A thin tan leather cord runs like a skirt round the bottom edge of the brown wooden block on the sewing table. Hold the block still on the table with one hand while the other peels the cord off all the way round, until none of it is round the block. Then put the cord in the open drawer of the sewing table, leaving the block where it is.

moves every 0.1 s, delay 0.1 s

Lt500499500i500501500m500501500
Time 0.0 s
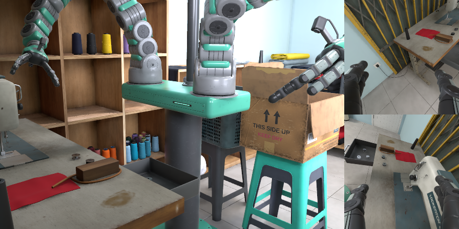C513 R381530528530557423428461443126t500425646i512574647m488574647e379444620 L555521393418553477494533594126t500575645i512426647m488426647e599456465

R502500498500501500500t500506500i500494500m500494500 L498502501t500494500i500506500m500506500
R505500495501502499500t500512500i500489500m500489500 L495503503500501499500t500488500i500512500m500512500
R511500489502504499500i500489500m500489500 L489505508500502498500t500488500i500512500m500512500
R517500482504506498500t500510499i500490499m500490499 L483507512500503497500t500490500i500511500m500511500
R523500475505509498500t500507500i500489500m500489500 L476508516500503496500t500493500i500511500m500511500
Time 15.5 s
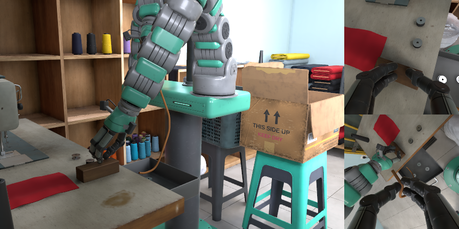C513 R480524492490588454496546589000t500491646i512506647m488509647e503426573 L454575455451587510549519585016t500518646i512485647m488485647e517460460

R496524502 L504482498
R495533502 L508476495t500499499i500498500m500497500
R494539501 L513473489t500503498i500492500m500492500
R495541501500499501500 L518473485t500508498i500487500m500487500
R495543501501499501500 L521473481t500514499i500483500m500483500
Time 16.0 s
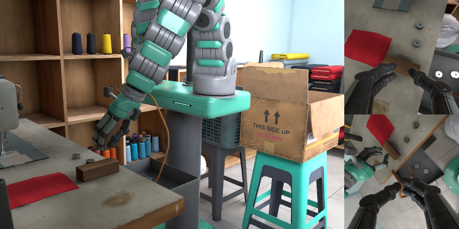C513 R477541492491588454495546589000t500491646i512507647m488509647e496431563 L460563451451587509549519585028t500524646i512479647m488479647e522449463

R496544499 L523473480t500517499i500481500m500481500e515478503
R496545497501501501500 L523473481t500515500i500483500m500483500
R497544497501501501500 L521475481
R497546497502500501500 L516481485
R497545496 L511488490
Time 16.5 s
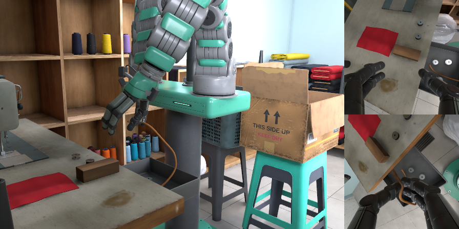C513 R475564491489590457495542590000t500491646i512507647m488509647e488444547 L471550442451587509549520585068t500543646i512458647m488458647e530440465

R497546496501500500500 L505494496
R497545495501500500500
R497545495502500501500
R497542496
R498536498501501500500e490532482
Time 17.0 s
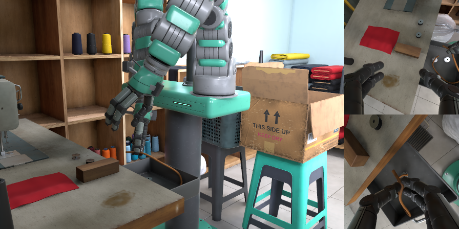C513 R473588489489591461494539592000t500491646i512507647m488509647e479463532 L472549441451587509549519585069t500543646i512457647m488457647e531439465

R498529498e494526486
R499526498501500501500e497524488
R499524498e496522489
R500519498
R500514498500500500500
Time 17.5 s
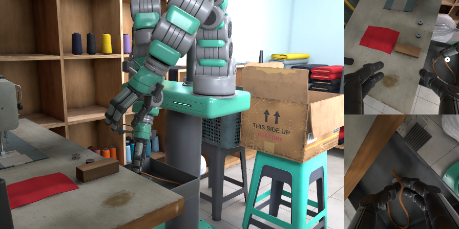C513 R473602488488592463495537593000t500491646i512507647m488509647e478476526 L472549441451587509549519585069t500543646i512457647m488457647e531439465

R500508499
hold
hold
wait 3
Rt500503499i500498499m500498499
Rt500497499i500504499m500503499
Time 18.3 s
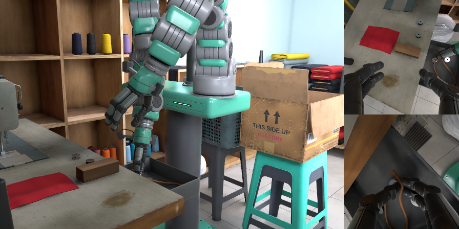C513 R473604488488592463495537593000t500491646i512507647m488509647e478478525 L472549441451587509549519585069t500543646i512457647m488457647e531439465

Rt500493499i500509499m500507499
Rt500492500i500509500m500507500
Rt500493500m500506500
Rt500497500m500503500
Ri500501500m500501500
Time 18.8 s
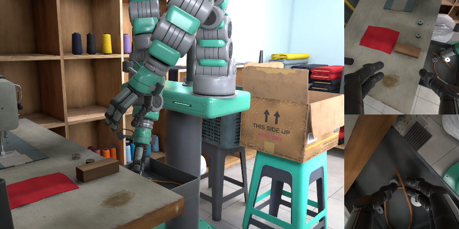C513 R473604488488592463495537593016t500482645i512516647m488516647e477478525 L472549441451587509549519585069t500543646i512457647m488457647e531439465

R500499500
R500494500
R500488500
R500479500
R501472501500498500500t500497500i500503500m500503500
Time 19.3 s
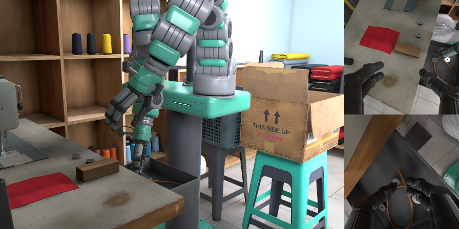C513 R473599488488592462495537593017t500483645i512516647m488516647e479473527 L472549441451587509549519585069t500543646i512457647m488457647e531439465

R501465502500495501500t500491500i500509500m500508500
R501460502499493503500t500486500i500514500m500514500
R500455504499490504500t500486500i500515500m500514500
R501451505499488504500i500510500
R501452505499488504500
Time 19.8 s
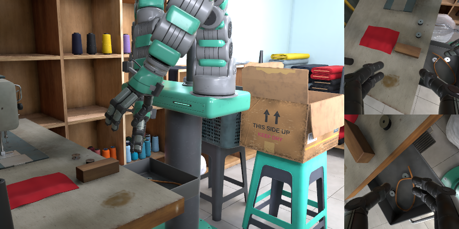C513 R473577490489590458480539590046t500468645i512531647m488531647e482454538 L472549441451587509549519585069t500543646i512457647m488457647e531439465

R501456504499489504500
R500468503500492503500
R500480502500495502500
R500492501500497501500
hold
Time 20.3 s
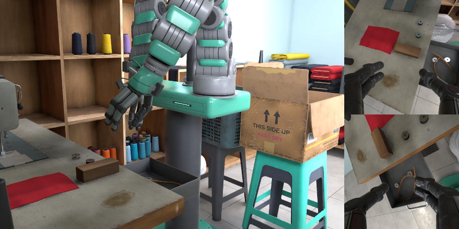C513 R474562491491589455466540585049t500466645i512533647m488533647e484442548 L472549441451587509549519585069t500543646i512457647m488457647e531439465

hold
hold
hold
hold
hold
